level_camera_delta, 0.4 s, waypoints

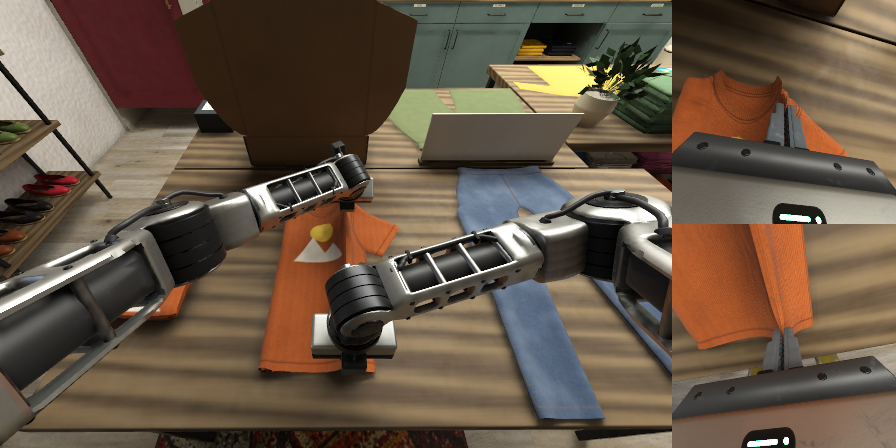R 23 486 136, 0 100 0, 100 0 0, 3. L 25 483 509, 1 82 57, 100 0 -1, 3. Base. Head 0 49. Camera 1340, 0 75 66, 100 0 0

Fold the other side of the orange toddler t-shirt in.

R477456500500500500501 L477456500500500500501 B500500500 E501500
